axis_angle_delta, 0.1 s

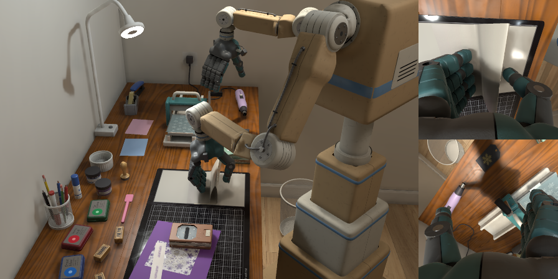R 643 32 231, 0 0 -100, 0 100 0, 156, tips 0 -96 181, 43 93 184, 14 93 184, -14 93 184, -43 93 184. L 312 386 51, -12 -14 -98, -67 -72 18, 62, tips 0 45 181, 43 -42 184, 14 -42 184, -14 -42 184, -43 -42 184. Camera -663 1232 1017, 65 -55 -53, -65 -76 0

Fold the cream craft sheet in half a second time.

right position: 0.0 0.0 0.0
left position: 0.2 0.2 0.0; rotation: -0.26 -0.97 -0.01 0.5; gripper: 7.1; thumb: 0.0 0.6 0.0; index: 0.0 -0.5 0.0; middle: 0.0 -0.5 0.0; ring: 0.0 -0.5 0.0; little: 0.0 -0.5 0.0
